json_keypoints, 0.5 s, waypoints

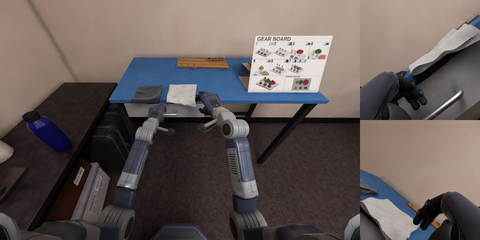R 620 -92 906, 66 23 -71, 67 24 70, 31, tips 15 23 124, 23 70 125, 6 70 125, -10 40 66, -21 39 59. L 680 97 779, 63 -10 -77, -76 11 -64, 30, tips 15 -24 124, 23 -69 125, 6 -70 125, -10 -41 66, -21 -39 59. Base. Head 0 46. Camera 114 0 1323, 70 0 -72, 0 -100 0
{"right": {"points": [540.4, -119.8, 990.7, 603.0, -98.1, 887.5, 637.3, -85.8, 923.6], "thumb": [15.0, 23.3, 124.4], "index": [23.4, 69.6, 125.2], "middle": [6.3, 69.6, 125.0], "ring": [-9.6, 40.5, 65.6], "little": [-21.2, 38.9, 59.5]}, "left": {"points": [604.6, 108.7, 871.5, 661.3, 100.0, 763.1, 699.6, 94.4, 795.2], "thumb": [14.7, -24.4, 123.9], "index": [23.3, -69.4, 125.5], "middle": [6.4, -69.9, 125.1], "ring": [-9.9, -40.5, 65.7], "little": [-21.4, -39.0, 59.5]}, "base": [0.0, 0.0, 0.000], "head": [0.002, 0.799]}

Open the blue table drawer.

{"right": {"points": [540.4, -119.8, 990.7, 603.0, -98.0, 887.4, 637.4, -85.8, 923.6], "thumb": [15.3, 23.3, 124.4], "middle": [6.3, 69.7, 125.5], "ring": [-9.6, 40.6, 65.2], "little": [-20.9, 38.9, 59.3]}, "left": {"points": [628.1, 103.1, 846.9, 684.9, 94.4, 738.6, 723.2, 88.8, 770.9], "thumb": [14.8, -24.7, 123.9], "index": [23.3, -69.0, 125.5], "middle": [6.4, -69.5, 125.0], "ring": [-9.9, -40.7, 65.0], "little": [-21.1, -39.0, 59.5]}}
